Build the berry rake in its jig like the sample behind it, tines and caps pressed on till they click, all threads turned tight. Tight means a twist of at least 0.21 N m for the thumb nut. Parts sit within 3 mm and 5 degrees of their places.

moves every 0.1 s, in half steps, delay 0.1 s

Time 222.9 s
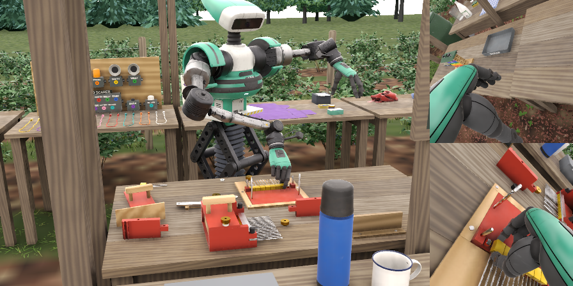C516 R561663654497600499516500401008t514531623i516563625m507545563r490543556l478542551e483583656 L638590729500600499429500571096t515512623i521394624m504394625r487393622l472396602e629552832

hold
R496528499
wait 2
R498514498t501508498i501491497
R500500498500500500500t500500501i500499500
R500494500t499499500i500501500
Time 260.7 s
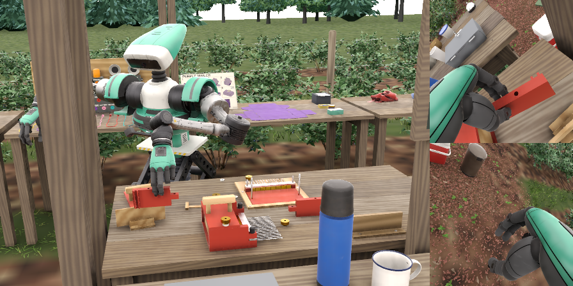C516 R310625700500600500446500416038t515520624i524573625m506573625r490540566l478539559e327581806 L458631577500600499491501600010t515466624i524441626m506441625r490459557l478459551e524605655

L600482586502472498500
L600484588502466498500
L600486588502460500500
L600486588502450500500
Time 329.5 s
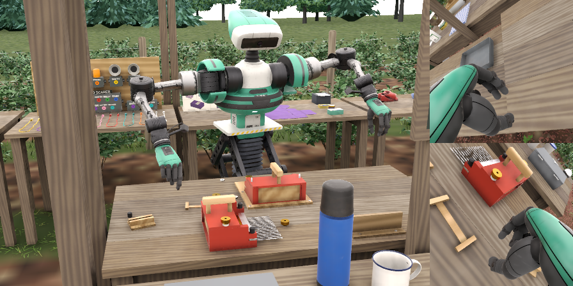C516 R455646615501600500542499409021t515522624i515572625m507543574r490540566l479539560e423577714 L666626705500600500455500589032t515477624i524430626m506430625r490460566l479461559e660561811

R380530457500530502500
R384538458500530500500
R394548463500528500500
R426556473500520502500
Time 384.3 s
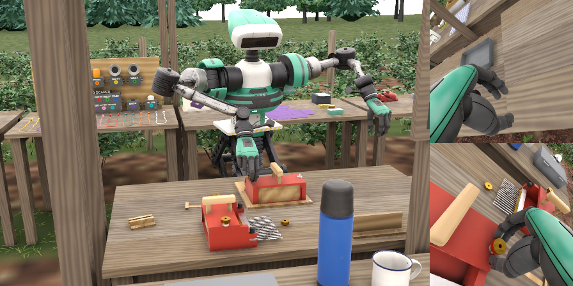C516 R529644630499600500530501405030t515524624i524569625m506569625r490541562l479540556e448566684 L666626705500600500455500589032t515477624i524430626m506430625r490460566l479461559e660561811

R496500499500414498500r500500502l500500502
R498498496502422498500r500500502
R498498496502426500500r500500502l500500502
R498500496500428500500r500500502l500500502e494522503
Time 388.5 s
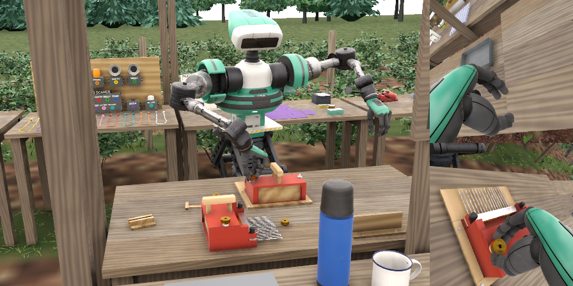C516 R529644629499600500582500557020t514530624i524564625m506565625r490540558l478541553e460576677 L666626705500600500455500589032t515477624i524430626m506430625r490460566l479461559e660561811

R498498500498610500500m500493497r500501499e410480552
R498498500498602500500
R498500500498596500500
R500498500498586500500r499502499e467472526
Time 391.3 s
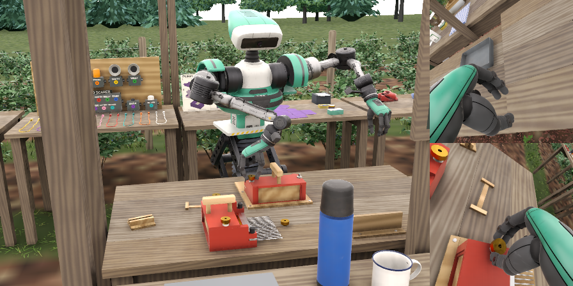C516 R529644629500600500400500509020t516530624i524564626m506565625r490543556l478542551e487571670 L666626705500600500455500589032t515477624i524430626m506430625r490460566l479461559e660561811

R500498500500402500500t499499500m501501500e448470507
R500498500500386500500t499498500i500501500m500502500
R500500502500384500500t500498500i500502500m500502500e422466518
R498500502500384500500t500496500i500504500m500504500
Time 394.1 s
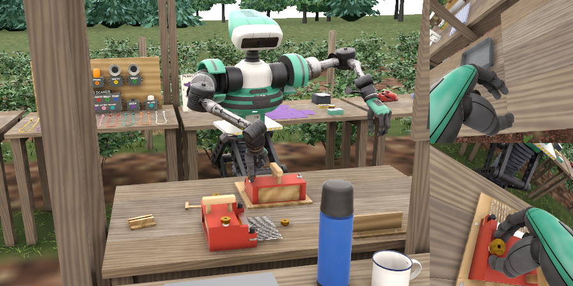C516 R529644629501600501492499600031t515524625i524570626m507570625r490541566l478539560e491578670 L666626705500600500455500589032t515477624i524430626m506430625r490460566l479461559e660561811

R498498498499404504500
R498498498497430504500e514480500
R498500498496462502500
R500498498498486500500
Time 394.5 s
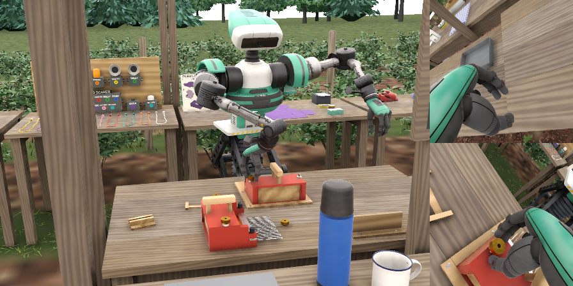C516 R529644629500600500438500578031t515524625i524570626m507570625r490541566l478539560e495575670 L666626705500600500455500589032t515477624i524430626m506430625r490460566l479461559e660561811

hold
hold
Rt500501500i500498500m500499500
Rt500506500i500494500m500495500
R498500500m500495500
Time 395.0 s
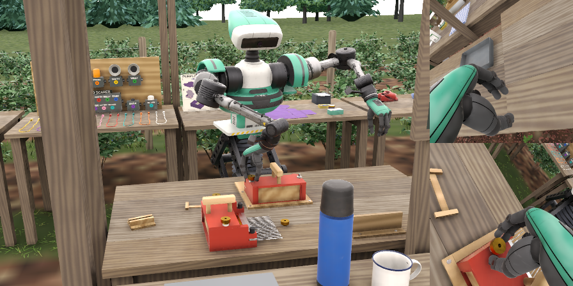C516 R529644629500600500436500577029t515525625i524569626m507569625r490541566l478539560e495575670 L666626705500600500455500589032t515477624i524430626m506430625r490460566l479461559e660561811

Rt500506500i500494500m500495500
R498500500500504500500t499500500i500499500m500494500
R498500498500520500500t500505498i499496499m500498499
R498500498500540500500t501511497i499494498m499496498r500500497l501501498
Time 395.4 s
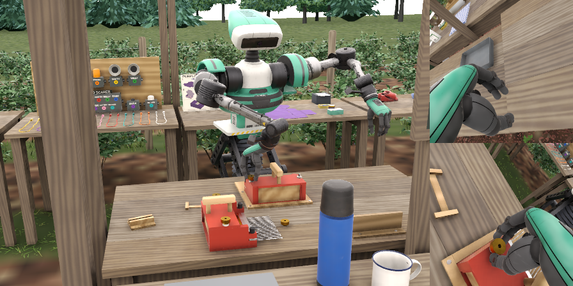C516 R529644629500600500437500578022t515528625i524565626m507564626r490541566l478539560e495576670 L666626705500600500455500589032t515477624i524430626m506430625r490460566l479461559e660561811

R498500498500572500500t502514496i499493498m499496497
R498500500500598500500t503511497i499495498r500500497l501501497
R498500500500612500500t503512497i499494498r500500497l501500497e444510501
R498500500500616500500t503513497i499493498m500495498
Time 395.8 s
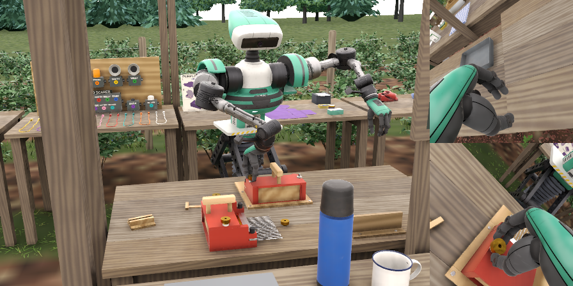C516 R529644629500600500485500599020t514529624i524564625m506564625r490541563l479540557e489579670 L666626705500600500455500589032t515477624i524430626m506430625r490460566l479461559e660561811

R496498502500616498500t503514496i499492498m500494498r500500497l500500498e396494509
R496498502500618498500t503515496r500500497l500500498
R496498502500618498500l500500498e377488530
R498498502500618498500t504515496i498492498r500501497l500501498
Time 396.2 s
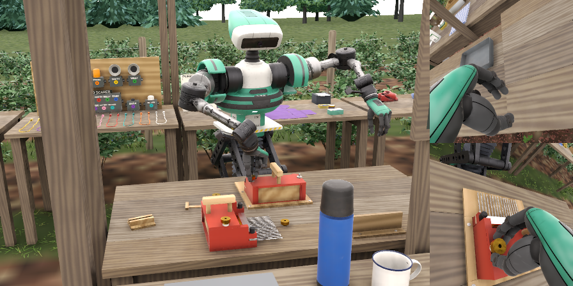C516 R529644629499600500568501573020t514530624i524564625m506564625r490540559l479540554e468578673 L666626705500600500455500589032t515477624i524430626m506430625r490460566l479461559e660561811

R498498502500616498500l500501498
R498498502500614498500e402480551
R498498502498608498500
R498498502498600500500i499491497r500501499l500501499e439468542
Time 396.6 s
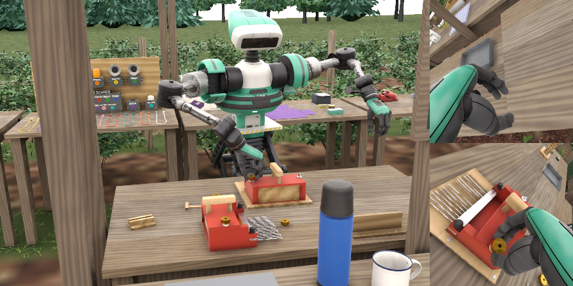C516 R528644629499600501599501513020t515530624i524565626m506564625r490541557l478541552e449574682 L666626705500600500455500589032t515477624i524430626m506430625r490460566l479461559e660561811

R500498502498592500500
R500498502498582498500
R500498502498574498500
R501498504500574498500e491496509
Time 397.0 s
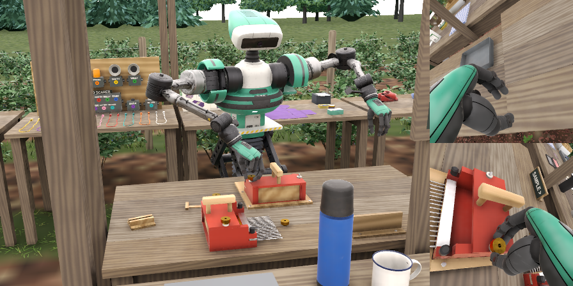C516 R528644629499600500589500454019t515530624i524565625m506564625r490542556l478542551e443569687 L666626705500600500455500589032t515477624i524430626m506430625r490460566l479461559e660561811

R502498502500576500500e498510502
R502498502500580500500
R502498500500588500500
R502498500498602500500
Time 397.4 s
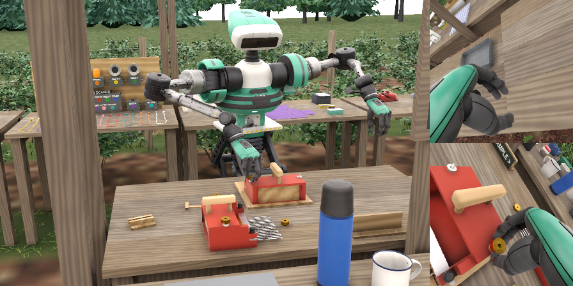C516 R528644630500600501547501412019t515530624i524565625m506564625r490542556l478542551e444571687 L666626705500600500455500589032t515477624i524430626m506430625r490460566l479461559e660561811

R504498499498612500500e561498456
R504498499498616500500
R502498500500618500500e594498448
R502498500500618500500
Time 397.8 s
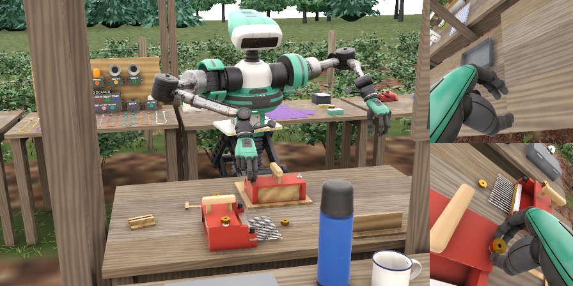C516 R529644630501600500482500402019t515530624i524564625m506564625r490542556l478542551e457571678 L666626705500600500455500589032t515477624i524430626m506430625r490460566l479461559e660561811

R502498498500618502500
R502498498502618502500e601516467
R502498498502618502500
R502498498502618502500e585516485
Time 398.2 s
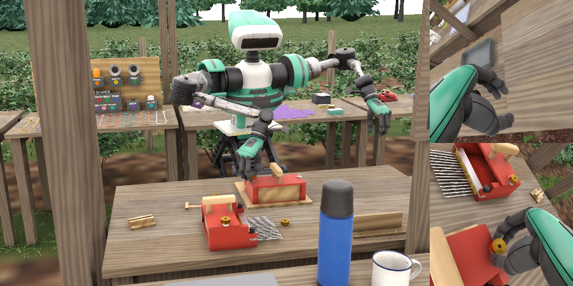C516 R529644629501600500417500445020t514529624i524564625m506563625r490542556l478542551e475574671 L666626705500600500455500589032t515477624i524430626m506430625r490460566l479461559e660561811

R502498498502608502500e579500490
R500498498502588500500e566480494
R500498500500560500500e542474499
R500496500500532500500t506515496i498492498r499501499
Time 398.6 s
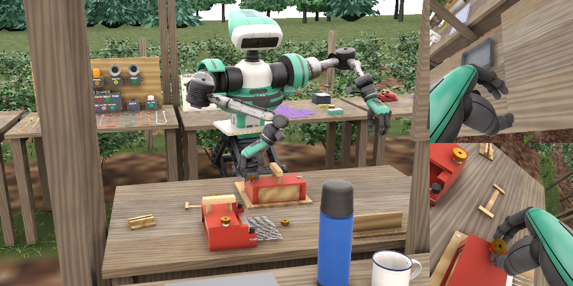C516 R529644629500600500400500509020t514529624i524564625m506564625r490542556l478542551e488572670 L666626705500600500455500589032t515477624i524430626m506430625r490460566l479461559e660561811

hold
hold
R500500500500500500500
hold
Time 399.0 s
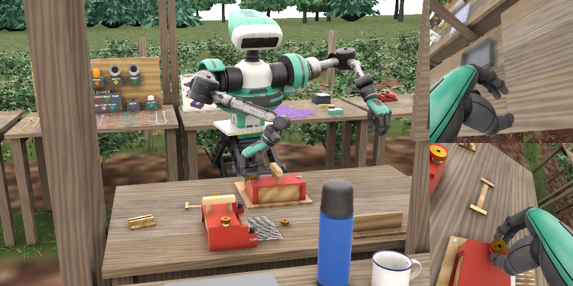C516 R529644629500600499401500517020t515529624i523564626m506564625r489543556l478542551e489572670 L666626705500600500455500589032t515477624i524430626m506430625r490460566l479461559e660561811

hold
hold
R500498498504482499500t504514496i499492498m500495498
R500498498504460499500t502506498i500496499m500498499
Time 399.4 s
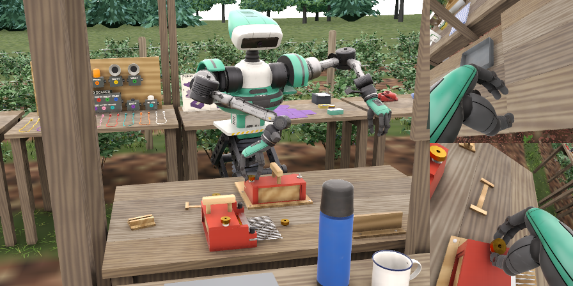C516 R529644629499600498401500517020t515529624i523564626m506563625r489543556l478542551e488571670 L666626705500600500455500589032t515477624i524430626m506430625r490460566l479461559e660561811

R498498498502426500500t500499500i500500499m500501500
R498498498502400500500i500501500e444470507
R500498500502386500500t500499500i500502500m500502500
R501498504502384500500t499499500i500503500m500502500e422468518
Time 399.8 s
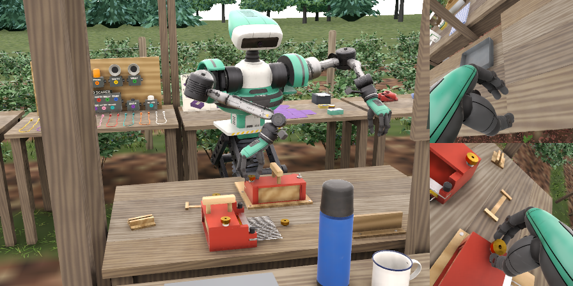C516 R529644629500600500407500464023t516527625i524565625m506565625r489543556l478542551e479567671 L666626705500600500455500589032t515477624i524430626m506430625r490460566l479461559e660561811

R499500504500384500500t499497500i500504500m500504500
R499500504500384500500t499496500m500503500
R498502502500384500500
R498500502500382500500t500499500r500498504l501498503
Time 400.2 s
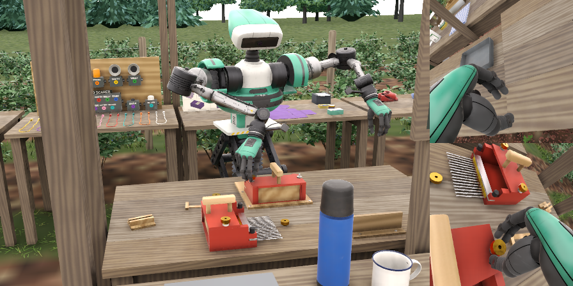C516 R529644629500600500461500408030t515524625i524569625m506569625r489543556l478542551e461564677 L666626705500600500455500589032t515477624i524430626m506430625r490460566l479461559e660561811

R498500500500382500500r500499503l500499503
R498498500500386500500r500498507l501498505
R498498498500398500500m500501500r500499504
R496500499500412498500
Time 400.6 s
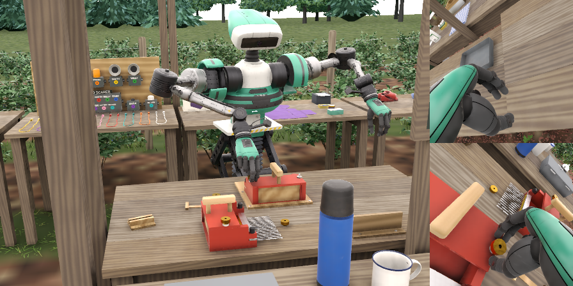C516 R529644630499600500538501408031t515523625i524569625m506569625r490541561l478540555e446567686 L666626705500600500455500589032t515477624i524430626m506430625r490460566l479461559e660561811

R498500498502422498500r500500502l500500502
R498500498502426498500
R499498496500428500500r500500502l500500502e498518500
R498500498500430500500r500500502
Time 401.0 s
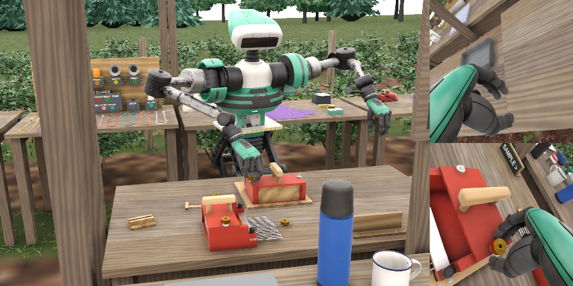C516 R529644630499600500580501440031t515524625i524569625m506570625r490540564l478539558e443568687 L666626705500600500455500589032t515477624i524430626m506430625r490460566l479461559e660561811

R498500498502424500500r500500502l501500501
R500498500502416498500l501500501
R502498500500408498500
R502500502500398498500
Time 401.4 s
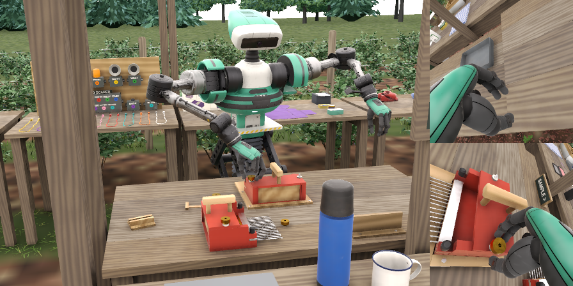C516 R528644629499600501599501490031t515524625i524569625m506570625r490540566l479539559e448574683 L666626705500600500455500589032t515477624i524430626m506430625r490460566l479461559e660561811

R502500500500388500500e581518453
R502500500500384500500
R502500498500382500500e615510453
R500502500500382500500
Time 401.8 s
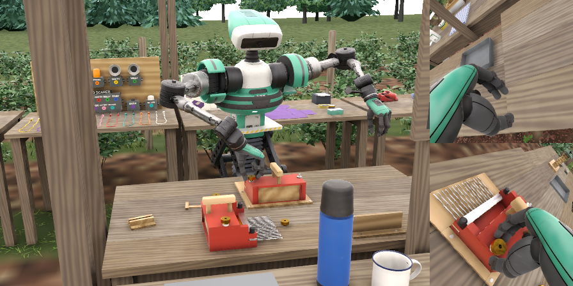C516 R529644629500600500580500560031t515524625i524569625m506570625r490540566l479539559e466577674 L666626705500600500455500589032t515477624i524430626m506430625r490460566l479461559e660561811

R502500500500382502500
R500502500498384502500e615504481
R500500498498384502500
R500498498498382502500
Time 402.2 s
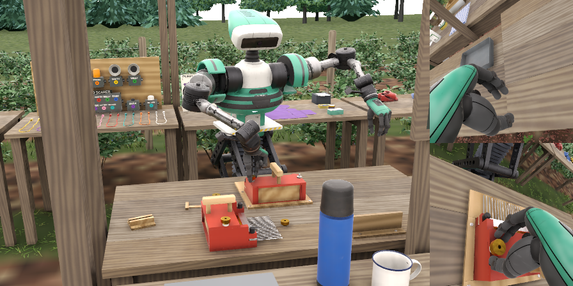C516 R529645629502600501512499599031t515524625i524569625m506570625r490540566l479539559e487578670 L666626705500600500455500589032t515477624i524430626m506430625r490460566l479461559e660561811

R500498498499386504500e559484501
R500498498497406504500
R498498498496430502500
R498498498498462502500
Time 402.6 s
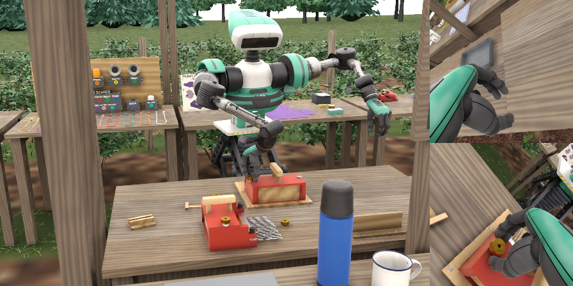C516 R529644629500600500445500583031t515524625i524569625m506570625r490540566l479539559e495576670 L666626705500600500455500589032t515477624i524430626m506430625r490460566l479461559e660561811

hold
R500500498500498500500
R500500500
hold
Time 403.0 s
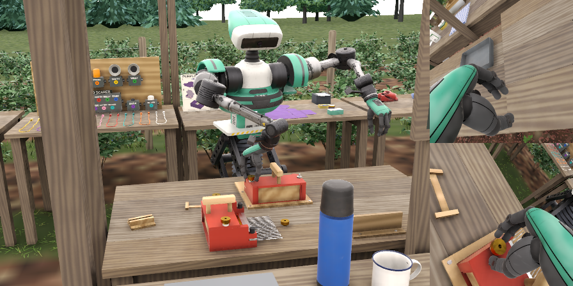C516 R529644629500600500436500576031t515524625i524569625m506570625r490540566l479539559e495575670 L666626705500600500455500589032t515477624i524430626m506430625r490460566l479461559e660561811

Rt500502500i500499500
Rt500506500i500495500m500495500
hold
Rt500506500i500495500
Rt500500499i500494500m500495500
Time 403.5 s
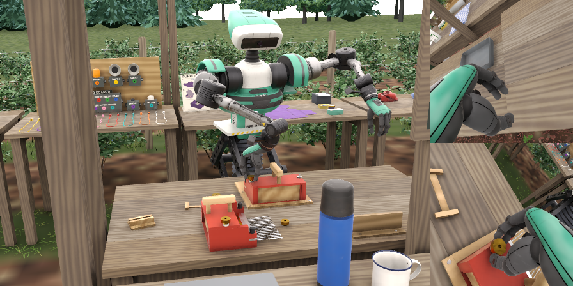C516 R529644629500600500436500577023t515528625i524565626m506565625r490540566l479539559e495575670 L666626705500600500455500589032t515477624i524430626m506430625r490460566l479461559e660561811

Ri500499500
Rt501510498i499495499m500497499
Rt503525492i498490496m500492496r500500498l500500498
Rt504537486i497483494m500486493r500500497
Rt505537484i497482493m500484493l501500497
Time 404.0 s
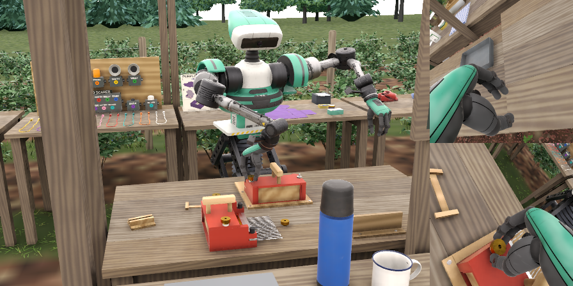C516 R529644629500600500436500577019t514530624i524564626m506564625r490540564l479539558e495575670 L666626705500600500455500589032t515477624i524430626m506430625r490460566l479461559e660561811

Ri497481493m499484492r500500497
Rt505532487i498483494m499486494r500500497l501501498
Rt504526490i498486495m499489495l501500498
Rr500500497l500500498
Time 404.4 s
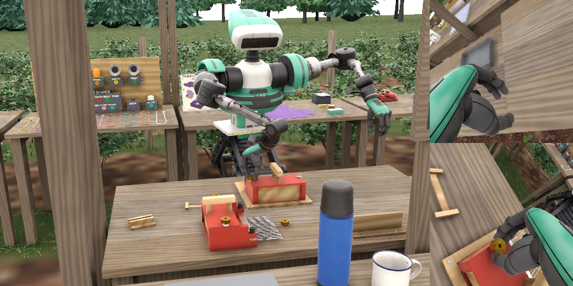C516 R529644629500600500436500577018t514530624i524564626m506563625r490540561l479540555e495575670 L666626705500600500455500589032t515477624i524430626m506430625r490460566l479461559e660561811

Rt505526490l500500498
Rr500501497l500500498
hold
Rr500501498l500501498
R498500500500504500500
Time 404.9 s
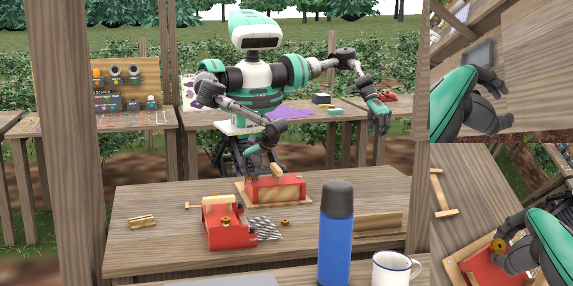C516 R529644629500600500436500576019t514530624i524564626m506563625r490541558l479540553e495575670 L666626705500600500455500589032t515477624i524430626m506430625r490460566l479461559e660561811

R500500500500520500500
R500500500500544500500r500501499l500501499
R498500500500578500500t505529488i498484494m500488494
R498500500500604500500t504526490i498486495m500489495r500501499e466512500
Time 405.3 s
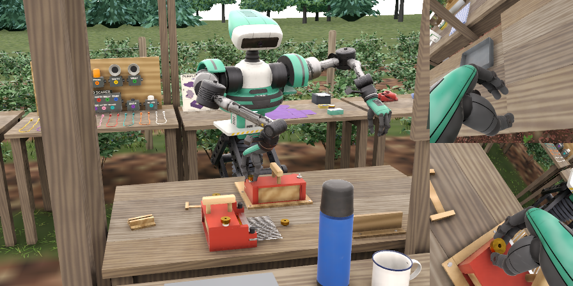C516 R529644629500600500452500588019t515530624i524564626m506563625r490542556l478541551e494578670 L666626705500600500455500589032t515477624i524430626m506430625r490460566l479461559e660561811

R496500501500618500500t504527490i498485495r499501499
R496500501500620500500t505531487i497484494m499487494e412498505
R496500502500620500500t505534485i497482493m499485493
R496498502500622498500t506535484i497481493r500501500
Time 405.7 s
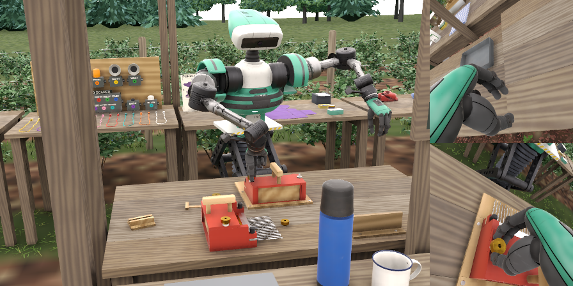C516 R529644629499600500529501596018t515530624i524564625m506563625r490543556l478542551e479578671 L666626705500600500455500589032t515477624i524430626m506430625r490460566l479461559e660561811

R496498502500622498500e371490535
R497498504500622498500t506535484
R499498504500620498500e388480553
R499498504498618498500
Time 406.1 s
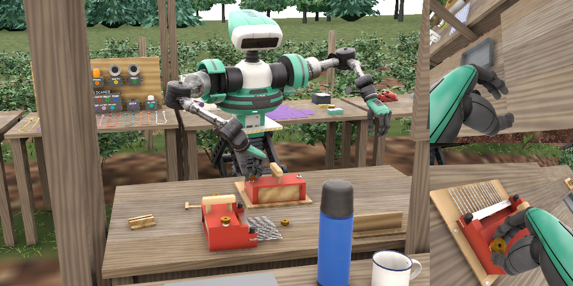C516 R528645629499600500590501543018t514531624i524564625m506563624r490543556l478542551e455576679 L666626705500600500455500589032t515477624i524430626m506430625r490460566l479461559e660561811

R500498502498606498500e429470545
R500498502498596498500
R500498502498586500500
R500498502500580500500
